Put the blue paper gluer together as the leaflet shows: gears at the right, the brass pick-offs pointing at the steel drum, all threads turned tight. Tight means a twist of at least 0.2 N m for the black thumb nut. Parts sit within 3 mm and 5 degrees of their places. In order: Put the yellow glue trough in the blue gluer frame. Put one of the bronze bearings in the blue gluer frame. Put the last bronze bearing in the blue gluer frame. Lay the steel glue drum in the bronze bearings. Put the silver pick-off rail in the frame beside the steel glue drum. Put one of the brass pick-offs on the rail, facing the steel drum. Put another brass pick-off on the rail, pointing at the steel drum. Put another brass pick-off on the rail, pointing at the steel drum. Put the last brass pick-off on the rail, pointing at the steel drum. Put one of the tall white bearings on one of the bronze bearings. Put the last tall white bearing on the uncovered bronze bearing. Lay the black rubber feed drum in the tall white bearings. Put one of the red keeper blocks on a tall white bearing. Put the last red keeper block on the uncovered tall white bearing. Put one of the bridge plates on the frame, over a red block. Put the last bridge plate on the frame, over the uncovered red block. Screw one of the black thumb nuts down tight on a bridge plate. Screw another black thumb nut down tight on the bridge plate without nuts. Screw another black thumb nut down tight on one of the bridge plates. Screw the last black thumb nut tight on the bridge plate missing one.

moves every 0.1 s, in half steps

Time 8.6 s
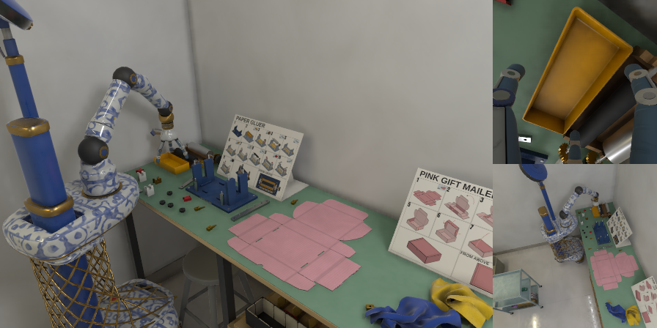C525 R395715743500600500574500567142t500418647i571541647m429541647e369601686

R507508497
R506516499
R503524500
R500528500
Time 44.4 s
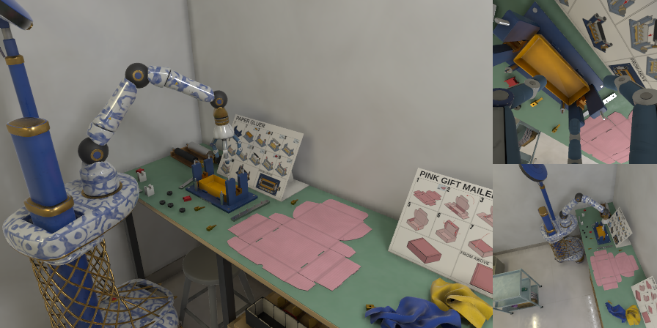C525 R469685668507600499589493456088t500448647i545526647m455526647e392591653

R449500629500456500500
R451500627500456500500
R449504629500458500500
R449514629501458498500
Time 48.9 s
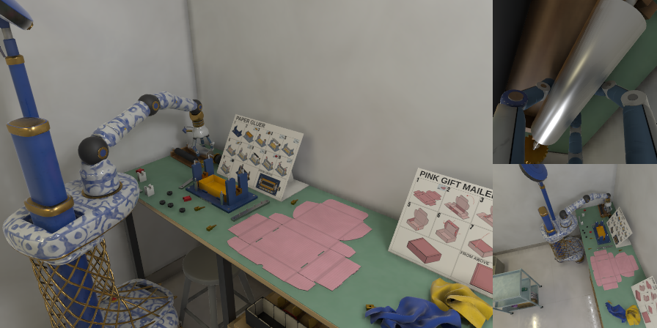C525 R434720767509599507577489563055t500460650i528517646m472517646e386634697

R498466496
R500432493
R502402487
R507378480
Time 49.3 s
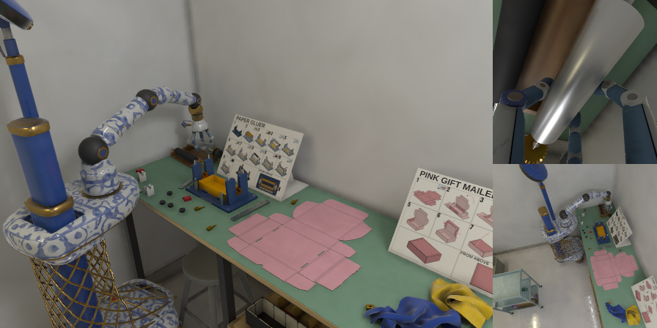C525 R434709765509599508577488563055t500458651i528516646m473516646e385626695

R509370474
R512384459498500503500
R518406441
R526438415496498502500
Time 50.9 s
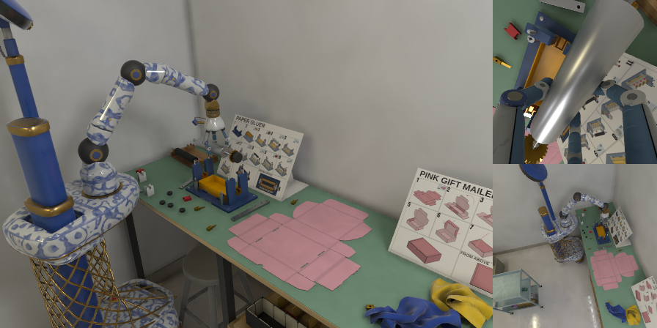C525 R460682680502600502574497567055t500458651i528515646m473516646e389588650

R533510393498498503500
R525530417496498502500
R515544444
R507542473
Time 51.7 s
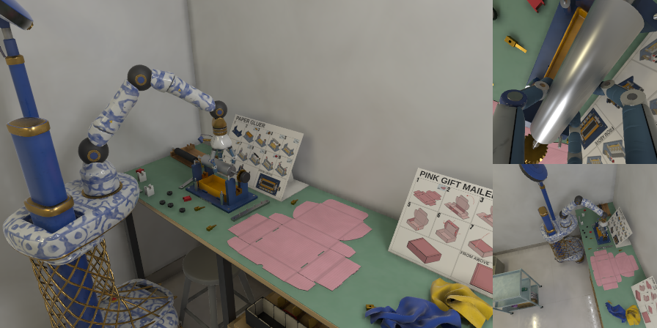C525 R466694660500600501573499568055t500458651i528515646m473516646e397591644

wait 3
R498494499
hold
R498492499
hold
hold
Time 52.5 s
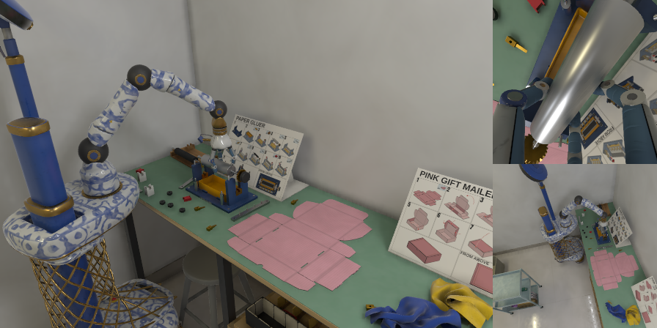C525 R465694660500600501573499568055t500458651i528515646m473516646e396591644

R498498499497502500500
R500504497
R501526498
R500550497
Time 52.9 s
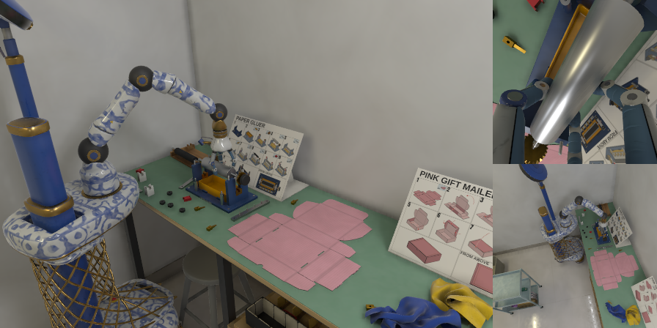C525 R466699660500600500573500568055t500458651i528515646m473516646e398592645

R498564499
R500558500
R500538500
R498520499
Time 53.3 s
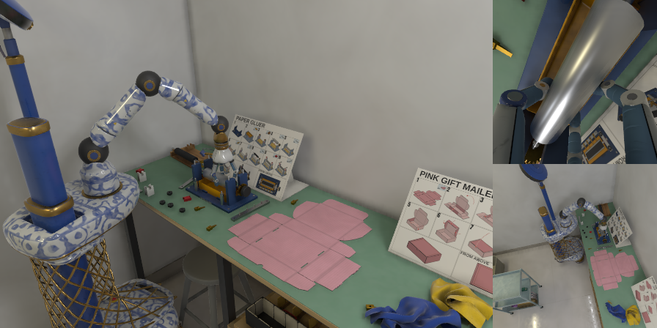C525 R466711660500600500573500568055t500458651i528515646m473516646e403598646

R496516499
R498516499
R500508500
hold
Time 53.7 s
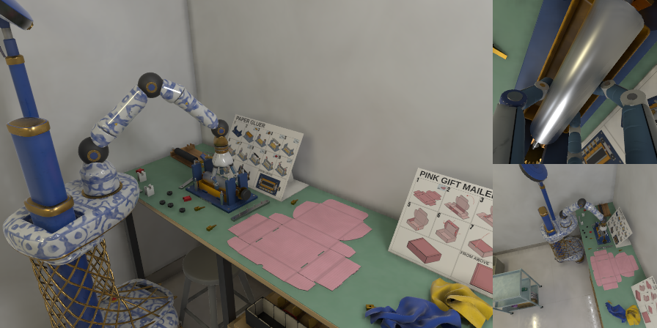C525 R466714660500600500573500568055t500458651i528515646m473516646e404600647

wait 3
R498500499t500512498i501501500m499501500
Rt500499500i499500500m501500500
Ri501500500m499500500
Rt500497500i501499500m499499500
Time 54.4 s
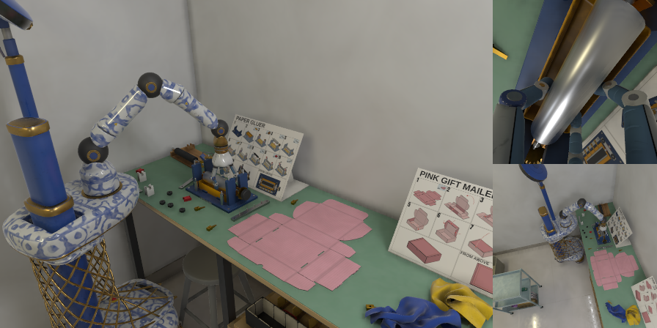C525 R465714660500600500573500568058t500457651i529518647m472518647e404600647

Rt500498500i502499500m498499500
Rt500497499i503500500m497500500
Rt500496498i509503500m491503500
R500500500t500495497i515507500m485507500
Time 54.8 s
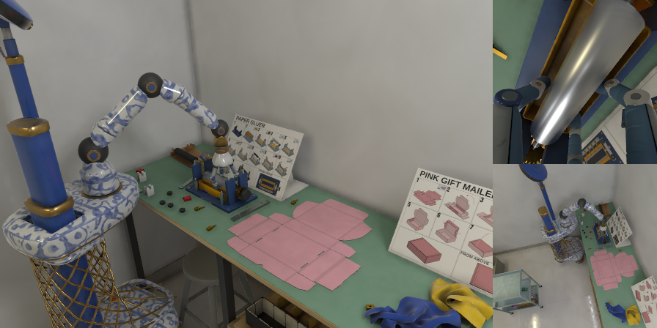C525 R465714660500600500573500568067t500453649i534519647m467519647e405600647

Rt500498497i514508499m486507499
Rt500500498i506504500m494504500
R500494500t500501498i501502500m499501500
R500484500t500503499i496499500m504498500
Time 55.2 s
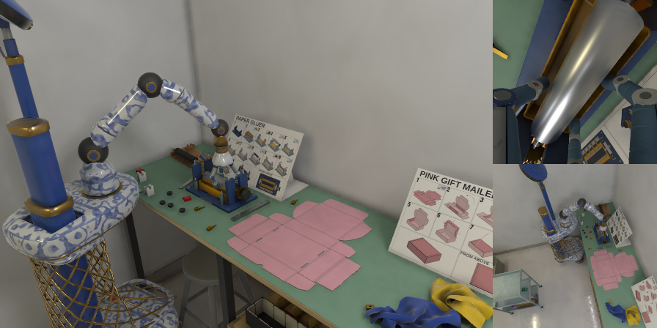C525 R466713660500600500573500568081t500453646i543524647m458524647e404600647

R500468500t500508499i489494499m511494499
R499452502t500514498i482490497m518490497
R500450500t500498500i501501500m498501500
R500462500
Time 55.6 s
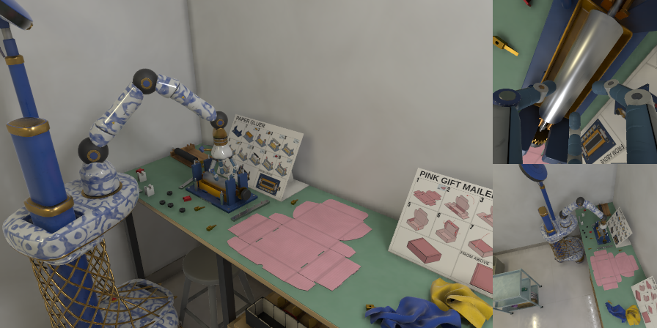C525 R465704660500600500573500568062t500459646i534519646m467519646e401596646

R500478500
Rt500497501
hold
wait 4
R502500501
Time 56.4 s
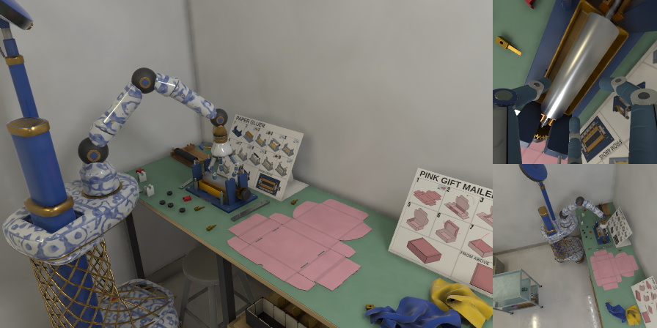C525 R465703660500600500573500568077t500454647i540523646m460523646e400595645

hold
hold
hold
R504484495500496500500
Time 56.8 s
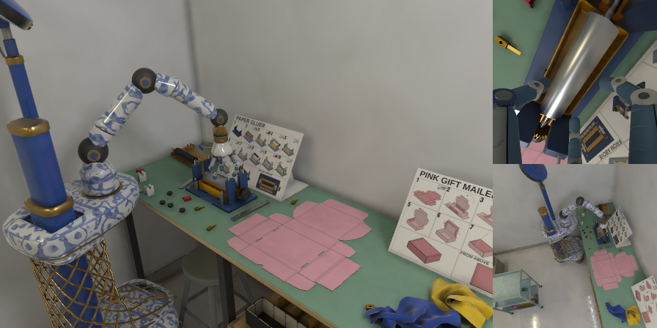C525 R466702660500600500573500568077t500454647i540523646m460523646e400595646

R507466490500490500500
R516444477500474500500
R528430464500458500500
R543436447502438501500
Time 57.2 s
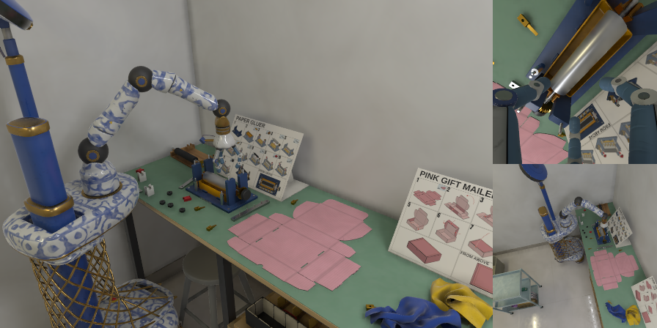C525 R470690654501600500555500584077t500454647i540523646m460523646e398592641

R554456435502422501500
R560480427500414500500
R562494424500410500500
R562504421501408498500
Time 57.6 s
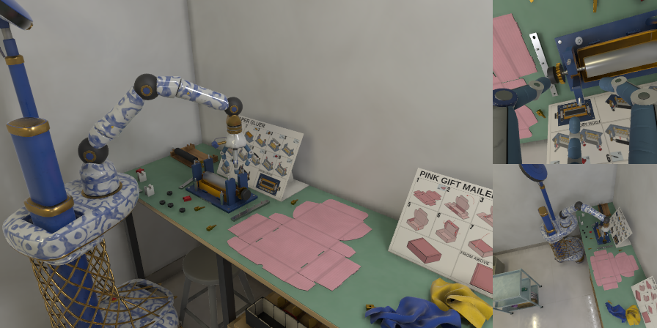C525 R483685638500600500493500600077t500454647i540523646m460523646e405597631

R559514424501410498500
R552538434500420497500
R544564445500434497500
R532580462500454497500
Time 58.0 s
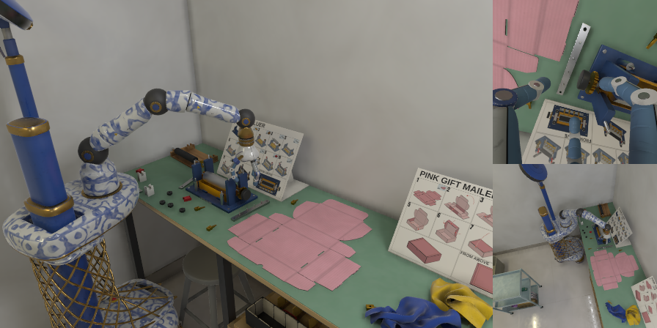C525 R494695624500600500442500581077t500454647i540523646m460523646e415609621

R520582475498470499500
R510562490498484499500
R501538498
R499518502501500498500
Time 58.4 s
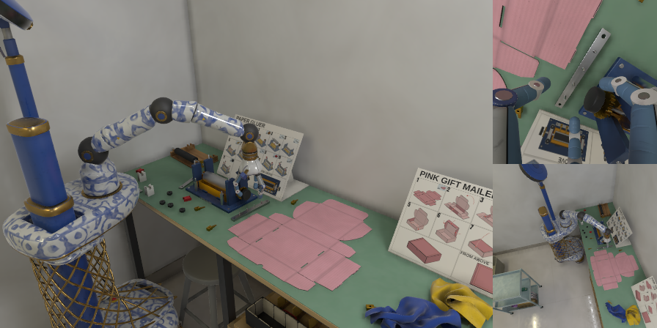C525 R495707622500600500434500575077t500454647i540523646m460523646e419617619

hold
hold
hold
Rt500510500i505503501m495503501
Rt500517501i505503500m495503500
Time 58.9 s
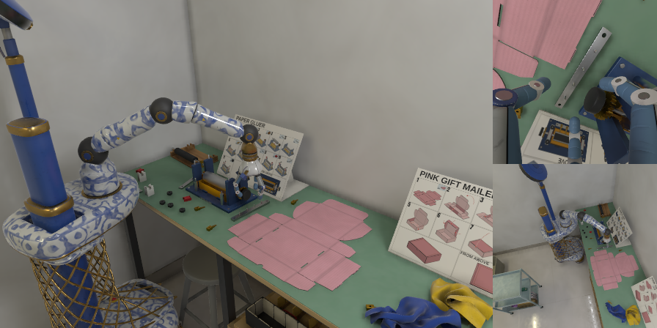C525 R495707622500600500434500575077t500456647i541524647m459523647e419617619

Rt500517501
Rt500517500
Rt500511499
hold
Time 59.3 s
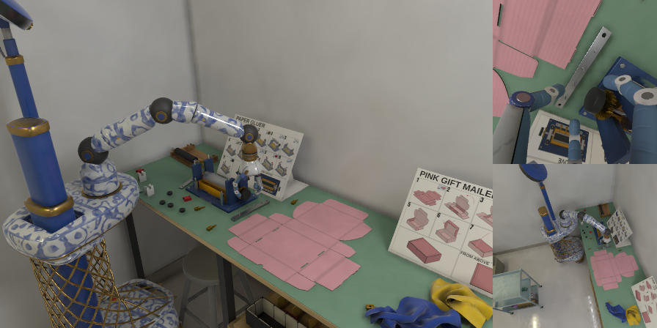C525 R495707622500600500434500575069t500477647i545526646m455526646e419617619

hold
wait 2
R501502498
R501508498
R500520497
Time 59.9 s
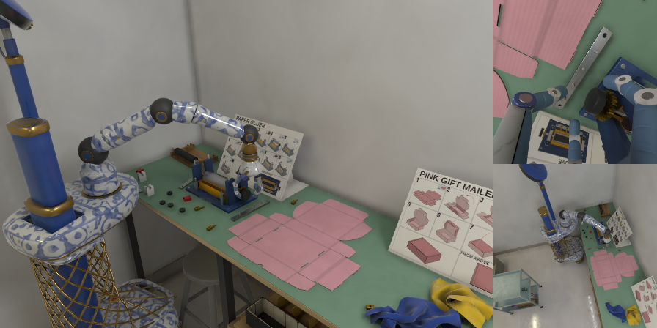C525 R496708622500600500434500575068t500479647i545526646m455526646e419617619

R498532499
R500540500
R500544500
R500544500
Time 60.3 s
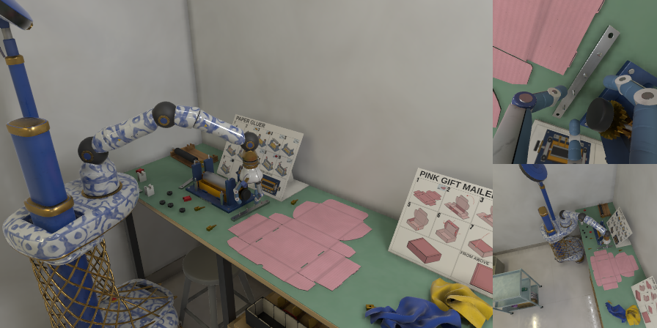C525 R496715622500600500434500575068t500479647i545526646m455526646e421621619

R500540500
R500536500
R500530500
R500520500
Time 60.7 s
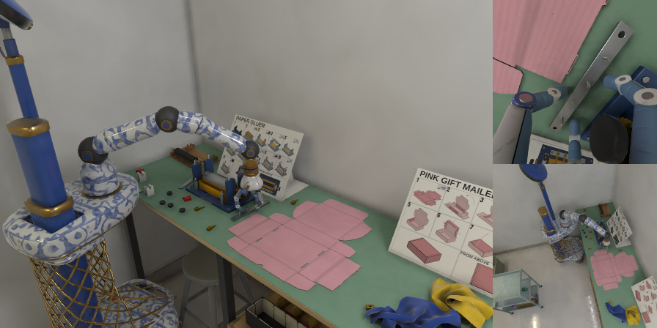C525 R496724622500600500434500575068t500479647i545526646m455526646e423625619

R500510500
R498504499
R498502499
hold
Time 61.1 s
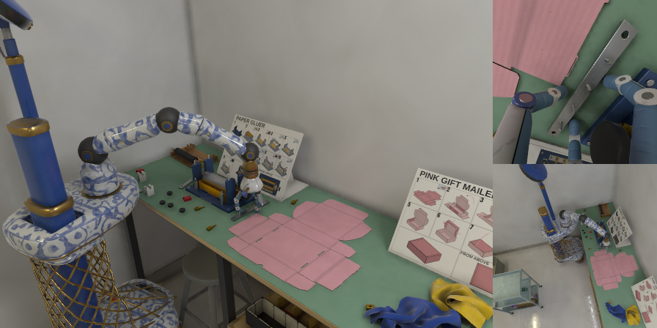C525 R496726622500600500434500575068t500479646i545526646m455526646e423626619

Rt500499500
hold
R500500500
R500498500t500498500
hold
Rt500499500
Rt500501500
hold
Rt500505501i493496500m507496500
hold
Rt500505501i493496500m507496500
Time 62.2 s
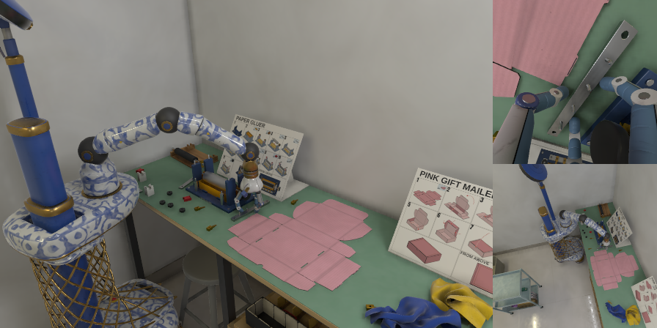C525 R496725622500600500434500575059t500481647i541524646m459523646e423626619

Rt500505500i495497500m505497500
Rt500505500
Rt500506500
Rt500506500
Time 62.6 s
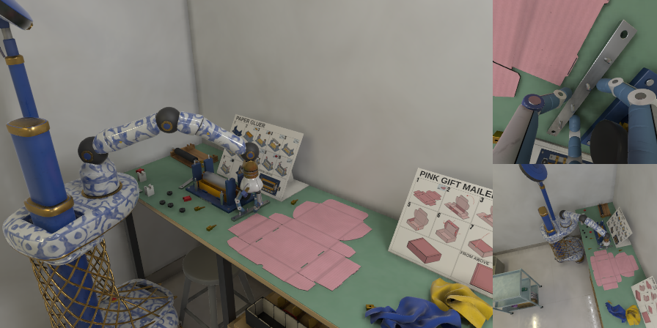C525 R496725622501600500434500575049t500487648i537521646m463521646e423626619

Rt500506499m502499500
Rt500507498i498498500
Rt500509497i497497501m503498501
Rt500511496i497495501m503497501
Rt500511494i496494500m504495500
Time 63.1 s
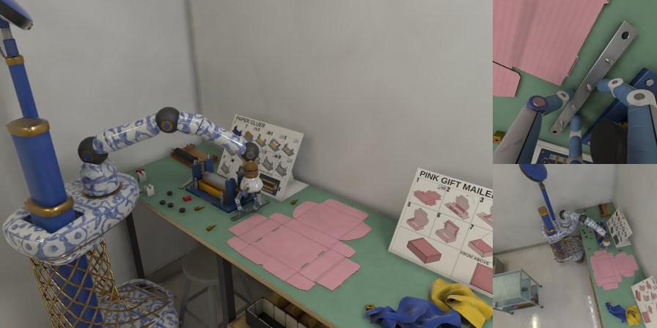C525 R496725622501600500434500575047t500491648i536522647m464523647e423626619

Ri496492499m503493499
R500500500t500509494i498491498m502491498
R500488500
R500474500
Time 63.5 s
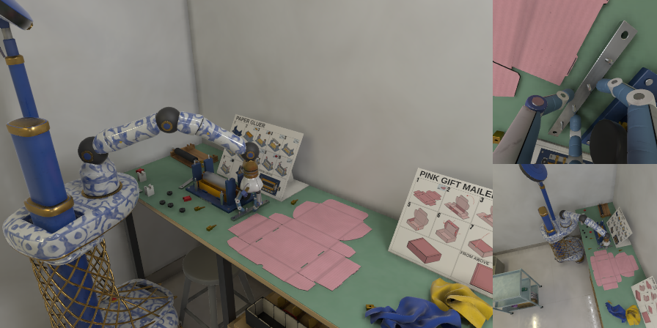C525 R496725622500600500434500575046t500490647i536521647m464522647e423625619

R500450500
R500430500
R500420500
R498416503499502502500
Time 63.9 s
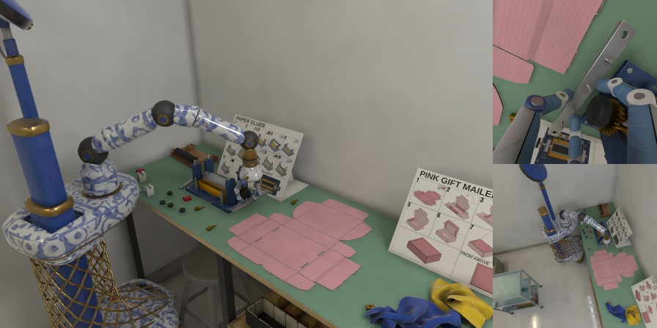C525 R496711622501600500434501575046t500490647i536521647m464521647e420618619

R489408509499512502500
R474404516500526500500
R450408525502546501500
R430422536500566503500
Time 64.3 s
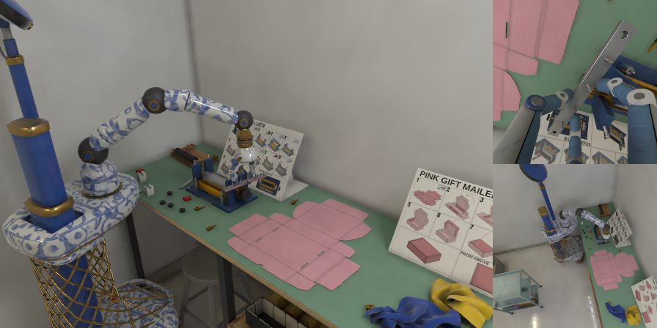C525 R490692625501600500450500586046t500490647i536521647m464521647e412605621

R413448546500582503500
R402474555499594502500
R395490557500602503500
R393498556500602503500
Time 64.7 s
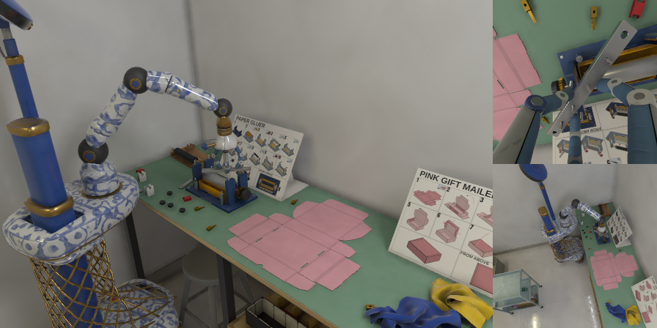C525 R470685636501600500514500599046t500490647i536521647m464521647e396588629

R398504553500596503500
R409514548500584503500
R437534533500562503500
R463554520500538503500
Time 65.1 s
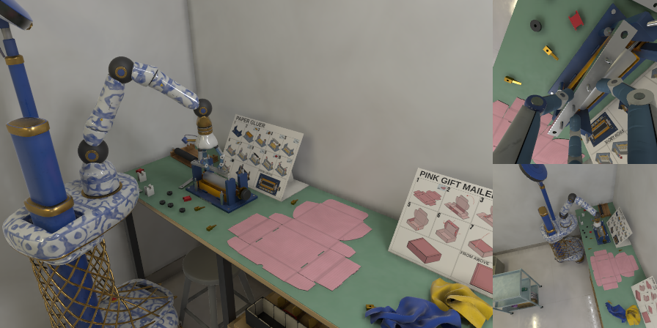C525 R452687646501600500565499576046t500490647i536521647m464521647e384581635

R484568508500516503500
R493568503
R498554499500500500500
R498536499
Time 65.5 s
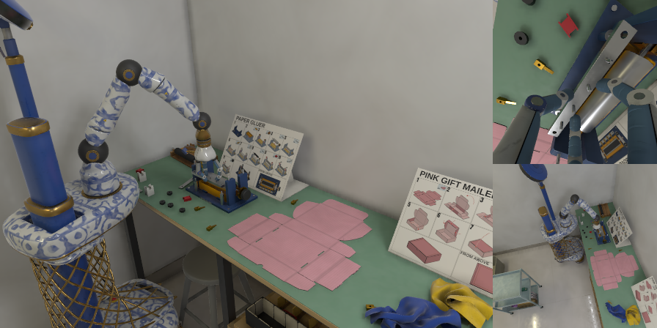C525 R449701648500600500573500568046t500490647i536521647m464521647e390585638

R498516499
R500504500
hold
hold
hold
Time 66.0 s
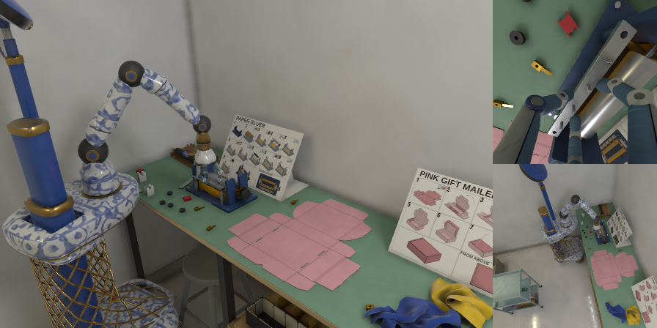C525 R449704648500600500573500568046t500490647i536521647m464521647e391586638

R497500500501502498500
R497504500
R499506502
R500508500
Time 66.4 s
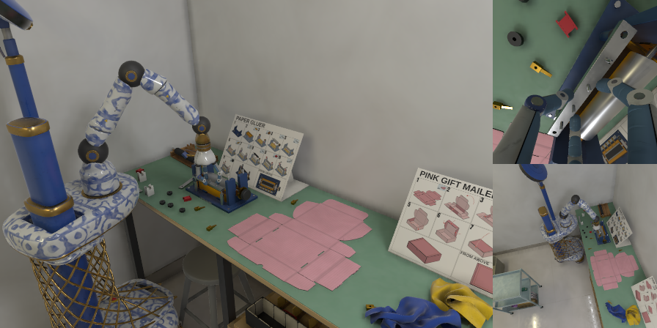C525 R449706648501600501574499568046t500490647i536521647m464521647e391586638

R500508500
R500508500501500498500
R500510500
R500510500
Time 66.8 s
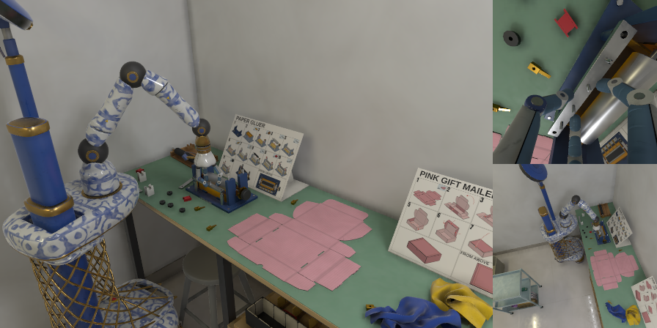C525 R449708648501600501574498568046t500490647i536521647m464521647e392587638

R500510500
R500508500
R500508500
R500508500
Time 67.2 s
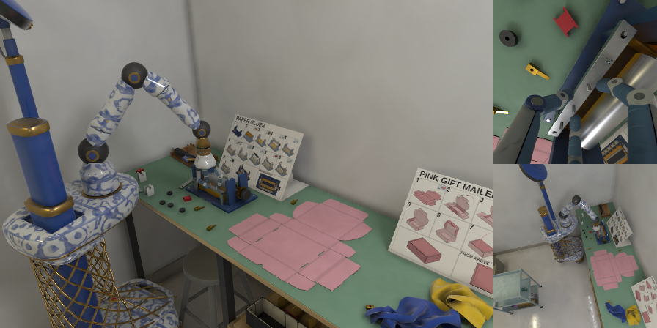C525 R449710648501600501574498568046t500490647i536521647m464521647e393588638

R500506500
hold
hold
Rt500496499i508505500m492505500
hold
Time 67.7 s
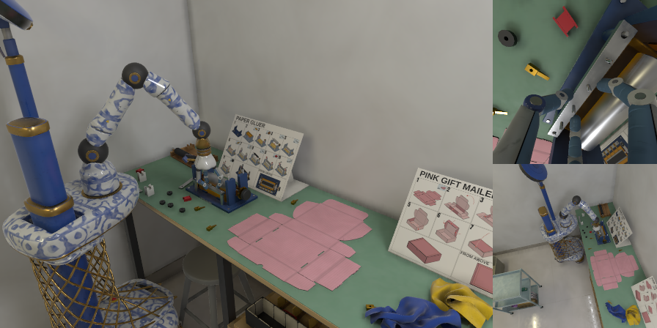C525 R449710648501600501574498568051t500488647i539522647m462523647e394588638

Rt500496499i509505500m491505500
Rt500496499i507504500m493504500
Rt500494500i503502500m497501500
Rt500493501i501500500
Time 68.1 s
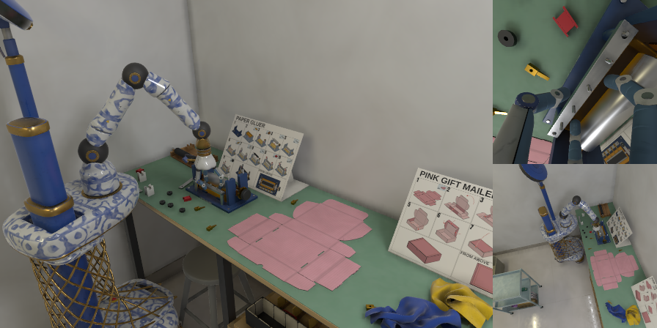C525 R449710648501600501574498568067t500482646i546527647m454527647e394588638

Rt500495501i499499500
hold
hold
R500488500t500492500i496498500m505497500
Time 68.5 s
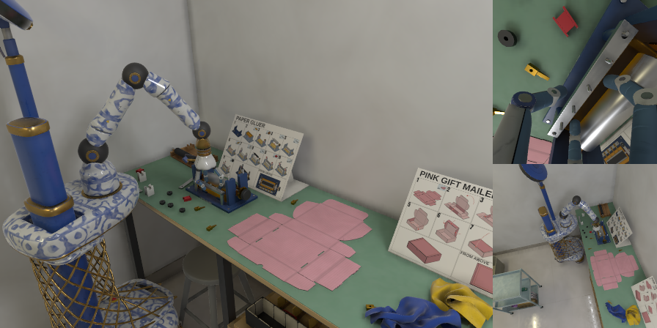C525 R449710648501600501574498568069t500479647i546526647m454527647e394588638

R498474499500498500500i491495500m510494500
R495460496500488500500i490494500m510494500
R491456491500474500500i490494500m510494500
R482468480499450502500i489494500m510494500
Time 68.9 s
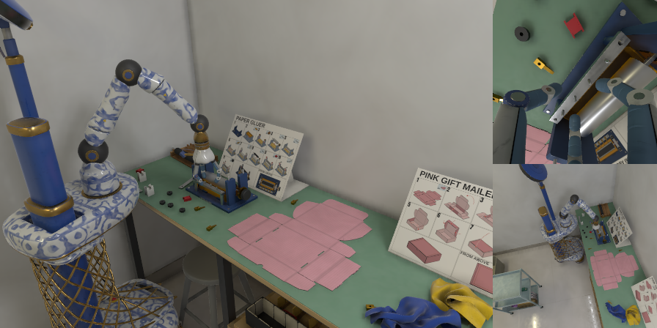C525 R448702646502600501563498578057t500471647i535520647m466520647e389584636

R475482470499426502500i489494500m510494500
R471494465500410500500t500504499i496498499m504497499
R469500461498404499500t500513496i487492495m514492495
R469504461497402500500t500499500i497498500m503499500
